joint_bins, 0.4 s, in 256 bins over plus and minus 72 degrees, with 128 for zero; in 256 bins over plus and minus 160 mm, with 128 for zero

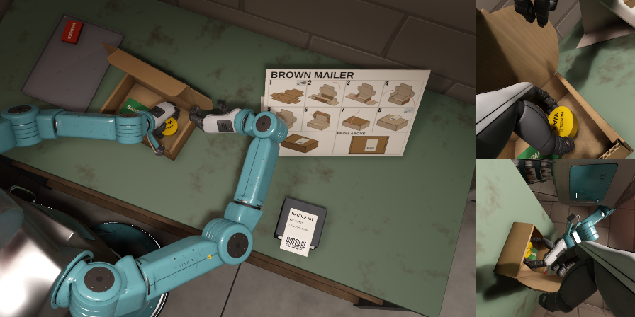R joints 61 35 -38 65 112 -87 -137, 569 -182 1000, 50 59 -64, -73 68 6, 46, tips 15 16 124, 21 77 125, 4 77 125. L joints 54 -2 -68 80 10 -85 66, 512 -65 867, 0 0 -100, -100 2 0, 50, tips 15 -12 124, 21 -78 125, 4 -75 125. Torso joints 329. Base. Camera 178 -479 2173, 25 13 -96, 48 -87 0

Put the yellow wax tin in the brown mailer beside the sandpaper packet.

128 128 128 128 128 128 128 123 128 128 128 128 128 128 128 128 128 130 129 120 123 130 134 134 93 128 128 128 128 128 128 128 128 128 128 128 128 128
